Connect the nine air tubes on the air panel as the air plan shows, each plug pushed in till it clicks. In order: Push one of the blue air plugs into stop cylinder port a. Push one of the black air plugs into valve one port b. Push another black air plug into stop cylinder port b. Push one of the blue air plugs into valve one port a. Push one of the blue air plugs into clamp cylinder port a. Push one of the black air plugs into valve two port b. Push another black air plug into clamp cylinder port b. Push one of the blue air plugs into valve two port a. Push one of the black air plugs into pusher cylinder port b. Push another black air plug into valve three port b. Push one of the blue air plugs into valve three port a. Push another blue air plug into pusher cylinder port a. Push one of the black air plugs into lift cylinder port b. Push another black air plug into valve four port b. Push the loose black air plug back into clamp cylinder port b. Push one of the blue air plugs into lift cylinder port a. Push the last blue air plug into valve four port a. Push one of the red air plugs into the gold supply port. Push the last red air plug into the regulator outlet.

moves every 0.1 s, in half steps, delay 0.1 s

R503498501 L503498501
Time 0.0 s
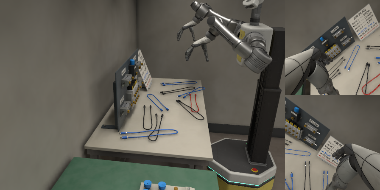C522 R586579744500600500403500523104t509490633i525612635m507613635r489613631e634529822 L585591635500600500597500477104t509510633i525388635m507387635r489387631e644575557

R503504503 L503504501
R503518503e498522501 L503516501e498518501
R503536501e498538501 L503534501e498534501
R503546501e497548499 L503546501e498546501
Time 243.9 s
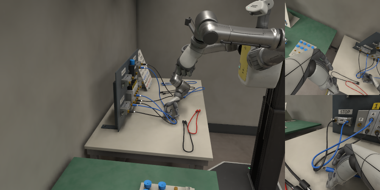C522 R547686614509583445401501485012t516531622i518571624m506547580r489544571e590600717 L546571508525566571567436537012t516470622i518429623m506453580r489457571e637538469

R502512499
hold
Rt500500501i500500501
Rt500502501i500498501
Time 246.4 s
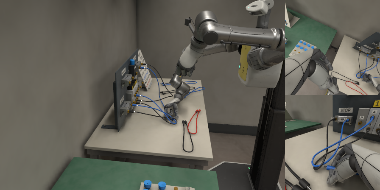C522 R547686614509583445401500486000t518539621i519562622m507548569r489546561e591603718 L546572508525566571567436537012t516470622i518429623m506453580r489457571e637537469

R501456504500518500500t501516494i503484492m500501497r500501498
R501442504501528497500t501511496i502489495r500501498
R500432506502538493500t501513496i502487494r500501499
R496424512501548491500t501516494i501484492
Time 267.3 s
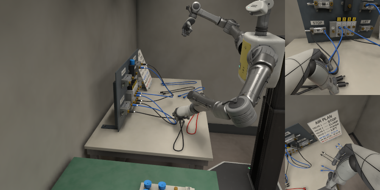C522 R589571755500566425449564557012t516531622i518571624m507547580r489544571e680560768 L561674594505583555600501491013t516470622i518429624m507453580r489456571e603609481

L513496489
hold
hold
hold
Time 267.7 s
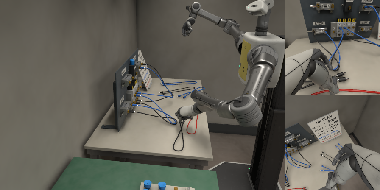C522 R589571755500566425449564557012t516531622i518571624m507547580r489544571e680560768 L562673593505583555600500491013t516470622i518429624m507453580r489456571e604608480

L499510509500508500500
L493522522500516500500
L490532534500522500500
L489536538500524500500
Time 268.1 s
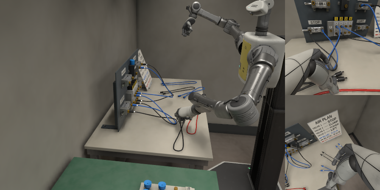C522 R589571755500566425449564557012t516531622i518571624m507547580r489544571e680560768 L561679598512583554598500479013t516470622i518429624m507453580r489456571e599609484

L493534531500518500500
L495528519500510500500
L493518509
L485510506
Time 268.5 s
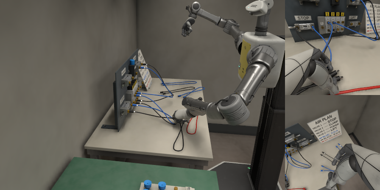C522 R589571755500566425449564557012t516531622i518571624m507547580r489544571e680560768 L560683602516583553596500472013t516470622i518429624m507453580r489456571e594610489

L478512504
L474508506t500499500
L476506505
L481504505
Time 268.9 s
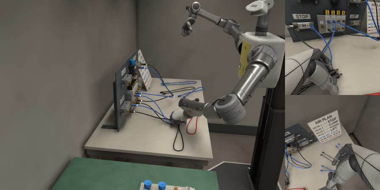C522 R589571755500566425449564557012t516531622i518571624m507547580r489544571e680560768 L555685604516583553596500472012t516470622i518430623m507453580r489457571e591611491

L490506502
L497506499i499499501r500500501
L501506497
Lt500498500i499498501
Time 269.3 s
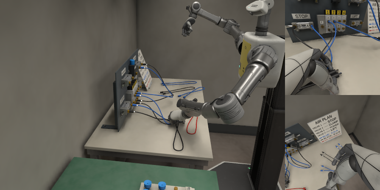C522 R590571755500566425449564557012t516531622i518571624m507547580r489544571e680560768 L553686604515583553596500472012t516470622i518430623m507453580r489457571e590611492

Li499500500
Lt500496499i500503499m500500499r500500499
Lt500492498i501507498m500500496r500500497
L500506496t501490497i502509497
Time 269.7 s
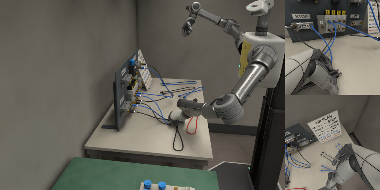C522 R589571755500566425449564557012t516531622i518571624m507547580r489544571e680560768 L553686604515583553596500472011t516469622i518431623m507453579r489457571e590611492

Lt500490498i501508497m500500496r500500497
Lt501491498m500500497r500500497
Lt501491498m500500497r500500497
Lt500491498i501508497m500500497r500500497
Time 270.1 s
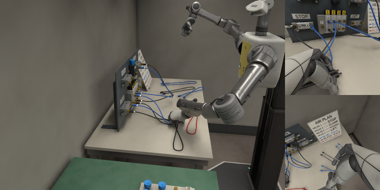C522 R589571755500566425449564557012t516531622i518571624m507547580r489544571e680560768 L553686604515583553596500472010t517469621i518432622m507453574r489457566e590611492

Lt500491498m500500497r500499497
Lt500491498m500500497r500499497
Lt500491498m500500497r500499497
Lt500491498m500500497r500499497
Lt500491498m500499498
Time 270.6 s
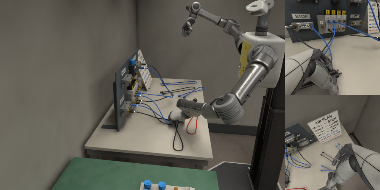C522 R589571755500566425449564557012t516531622i518571624m507547580r489544571e680560768 L553686604515583553596500472010t517469621i518432622m507453570r489455563e590611492

Lt500491498m500499498r500499498
L503506497500500500500t500491498r500499499
Lt500491498r500499499
Lt500491498
Lt500491498
Lt500491498
Lt500491498
Lt500491498
Lt500491498
Lt500491498
Lt500491498
Lt500491498
Lt500491498
Lt500491498
Lt500491498
Lt500491498
Lt500491498
Lt500491498
Lt500491498
Lt500491498
Lt500491498
Lt500491498
Lt500491498
Lt500491498
Lt500491498
Lt500491498
Lt500491498
Lt500491498
Lt500491498
Lt500491498
Lt500491498
Lt500491498
Lt500491498
Lt500491498
Lt500491498
Lt500491498
Lt500491498
Lt500491498
Lt500491498
Lt500491498
Lt500491498
Lt500491498
Lt500491498
Lt500491498
L501502497t500492498i501506498m500500502r500500502
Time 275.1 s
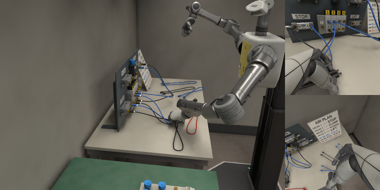C522 R589571755500566425449564557012t516531622i518571624m507547580r489544571e680560768 L553686604515583554596501472011t517469621i518432622m507452568r489454560e590611492

L502500499t500496500i500502500m500501506r500501506
L500500500t500500501i500498501m500501511r500503510
Lr500502509
L502494499i499497501m499500506r500501507
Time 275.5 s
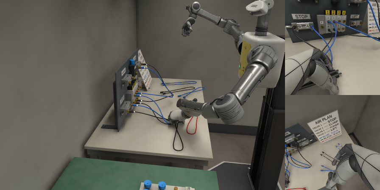C522 R589571755500566425449564557012t516531622i518571624m507547580r489544571e680560768 L553685604515583553596500472012t516470622i518431623m507453577r489456569e590611492

L502488499m499500503r500500505
L503476497i499498501
L505466492m500500501
L512464482r500500499
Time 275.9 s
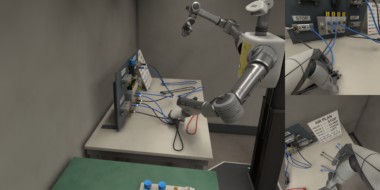C522 R589571755500566425449564557012t516531622i518571624m507547580r489544571e680560768 L553681604515583553596500472012t516469622i518428624m506453580r489456574e590608491

L521468471i500501500r500500498
L528474461e516460468
L530476456e521460466
L528480461
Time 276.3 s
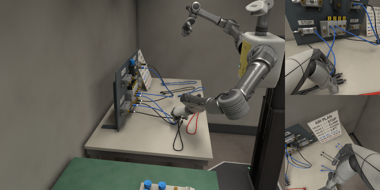C522 R589571755500566425449564557012t516531622i518571624m507547580r489544571e680560768 L558675597515583553596501472012t516469622i518429624m507453580r489456572e594601484

L522486472
L511492485
L504496494
hold
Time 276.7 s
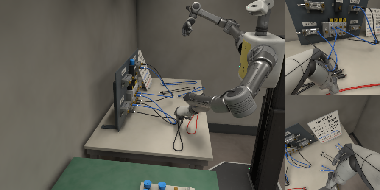C522 R589571755500566425449564557012t516531622i518571624m507547580r489544571e680560768 L561673593515583553596500472012t516469622i518429624m507453580r489456572e597598481

hold
L512510498499502492500
L525520497496504484500
L533528498494506479500
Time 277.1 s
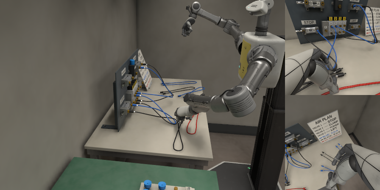C522 R589571755500566425449564557012t516531622i518571624m507547580r489544571e680560768 L563675593520583552596495471012t516469622i518429624m507453580r489456572e595597482

L536532499494508479500
L525530499494506485500
L515528499497502493500
L509524496
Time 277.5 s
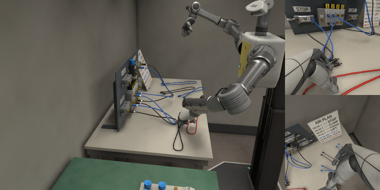C522 R589571755500566425449564557012t516531622i518571624m507547580r489544571e680560768 L569683593531582548593483468012t516469622i518429624m507453580r489456572e592597485

L511522496
L519512495
L528504496
L534500493
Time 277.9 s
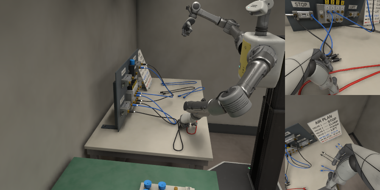C522 R589571755500566425449564557012t516531622i518571624m507547580r489544571e680560768 L572685592531582548593483468012t516469622i518429624m507453580r489456572e594600484

L536500493
L534496493
L529494493
L516482498
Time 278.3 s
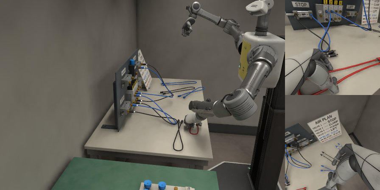C522 R589571755500566425449564557012t516531622i518571624m507547580r489544571e680560768 L579684591531582548593483468012t516469622i518429624m507453580r489456572e598601481

L501470502
L478468504501502504500
L462472506503502507500
L450478504504500511500
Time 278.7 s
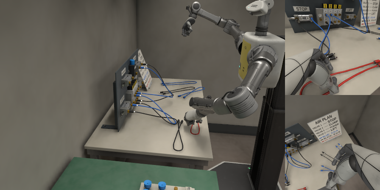C522 R589571755500566425449564557012t516531622i518571624m507547580r489544571e680560768 L575679592529582549594486467012t516469622i518429624m507453580r489456572e597598481

L446480504505498513500
L444480505505500513500
L445482506505500513500
L453484505504500511500
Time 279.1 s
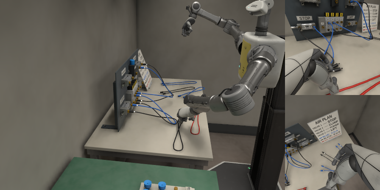C522 R589571755500566425449564557012t516531622i518571624m507547580r489544571e680560768 L563675594522583551594495467012t516469622i518429624m507453580r489456572e594596482

L465488503504500509500
L481492501
hold
L501498497501498502500
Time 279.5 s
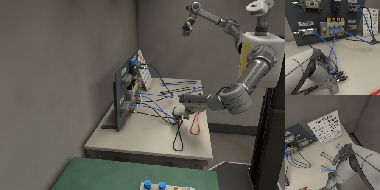C522 R589571755500566425449564557012t516531622i518571624m507547580r489544571e680560768 L558673594519583552594499467012t516469622i518429624m507453580r489456572e593595483

Le496496501
hold
hold
L507510506
